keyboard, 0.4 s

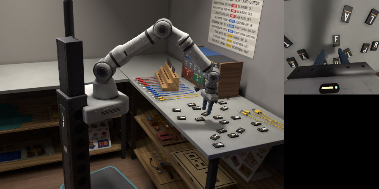R 395 718 1560, -4 99 11, -31 -12 94, 44. Base. Camera 796, 1 38 93, 100 -3 0

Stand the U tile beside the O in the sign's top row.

> d19 f10 s112 k4 q2 j8
